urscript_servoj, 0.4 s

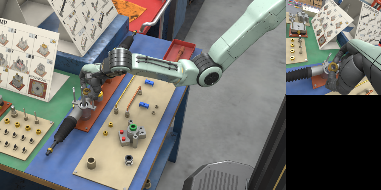R joints -35 35 80 -35 -94 75, 702 295 1082, 17 14 -98, 70 -71 2, 13, tips 23 33 129, 25 77 131, 8 54 75, -13 52 68. Torso joints 786. Camera 276 1249 2034, 16 -72 -68, -96 -26 5
servoj([-0.6090, 0.6092, 1.4001, -0.6187, -1.6458, 1.3056])
rq_move(225)
set_thumb([0.023, 0.033, 0.129])
set_index([0.025, 0.077, 0.131])
set_middle([0.008, 0.054, 0.075])
set_ring([-0.013, 0.052, 0.068])
set_torso([0.786])

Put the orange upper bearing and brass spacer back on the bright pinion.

servoj([-0.5570, 0.6867, 1.2794, -0.6715, -1.6844, 1.4373])
rq_move(255)
set_thumb([0.024, 0.047, 0.123])
set_index([0.027, 0.063, 0.124])
set_middle([0.008, 0.054, 0.076])
